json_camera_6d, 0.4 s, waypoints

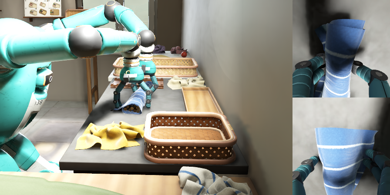R -50 25 1267, 3 96 27, -98 -2 18, 99, tips 0 -59 146, 12 59 147, -12 55 147. L -8 -13 1409, -3 96 27, 98 8 -16, 22, tips 0 18 144, 12 -21 146, -12 -21 145. Base. Camera 391, 0 -96 -27
{"right": {"position": [-0.050, 0.025, 1.267], "rotation": [-0.177, 0.270, -0.946, -0.984, -0.019, 0.178], "gripper": 0.099, "thumb": [0.000, -0.059, 0.146], "index": [0.012, 0.059, 0.147], "middle": [-0.012, 0.055, 0.147]}, "left": {"position": [-0.008, -0.013, 1.409], "rotation": [0.179, -0.265, 0.947, 0.983, 0.076, -0.165], "gripper": 0.022, "thumb": [0.000, 0.018, 0.144], "index": [0.012, -0.021, 0.146], "middle": [-0.012, -0.021, 0.145]}, "base": [0.000, 0.000, 0.000]}

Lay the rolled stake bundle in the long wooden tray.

{"right": {"position": [-0.055, 0.028, 1.268], "rotation": [-0.168, 0.263, -0.950, -0.985, -0.007, 0.172], "gripper": 0.101, "thumb": [0.000, -0.058, 0.146], "index": [0.012, 0.059, 0.147], "middle": [-0.012, 0.062, 0.146]}, "left": {"position": [-0.007, -0.012, 1.410], "rotation": [0.179, -0.267, 0.947, 0.983, 0.075, -0.165], "gripper": 0.007, "thumb": [0.000, 0.010, 0.142], "index": [0.012, -0.013, 0.144], "middle": [-0.012, -0.011, 0.143]}, "base": [0.000, 0.000, 0.000]}
